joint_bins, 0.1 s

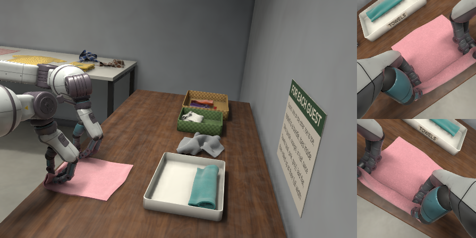R joints 129 33 -98 102 79 -73 69, 740 -11 834, -37 6 -93, 93 6 -36, 1, tips 22 46 152, 29 68 154, 6 67 154. L joints 108 47 -70 103 72 -86 48, 746 167 833, -37 -5 -93, -92 12 36, 2, tips 23 -46 153, 30 -69 154, 6 -67 154. Torso joints 296. Base. Camera 1219 -923 1402, -10 94 -33, 99 14 9

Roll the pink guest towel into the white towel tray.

128 128 128 126 130 128 126 0 128 128 128 128 128 128 128 128 128 127 128 129 126 131 128 126 0 128 128 128 128 128 128 128 128 128 128 128 128 128
